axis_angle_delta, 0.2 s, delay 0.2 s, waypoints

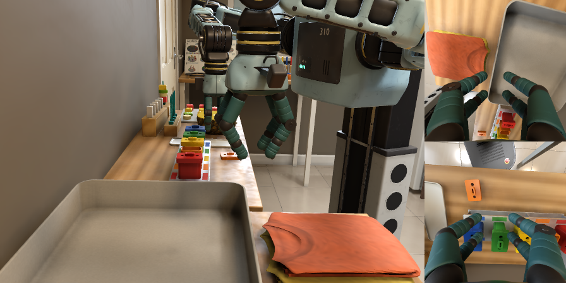R 366 -79 118, 1 1 -100, 29 96 2, 43, tips 19 -29 130, 19 30 131, -19 30 131, -19 -30 131. L 467 362 200, 0 0 -100, 99 -16 0, 25, tips 19 21 131, 19 -21 131, -19 -20 131, -19 21 131. Base. Camera 702 835 367, -32 -90 -29, -94 34 1

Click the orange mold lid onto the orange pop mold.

right position: -6.7 -4.0 -7.0; rotation: -0.26 0.36 0.90 2.2; gripper: 4.3; thumb: 0.0 0.0 0.0; index: 0.0 0.1 0.0; middle: 0.0 0.0 0.0; ring: 0.0 0.0 0.0
left position: 0.0 0.0 0.0; rotation: 0.98 -0.20 0.02 0.1; gripper: 2.5; thumb: 0.0 -0.1 0.0; index: 0.0 0.0 0.0; middle: 0.0 0.0 0.0; ring: 0.0 -0.1 -0.1
base: 0.0 0.0 0.0
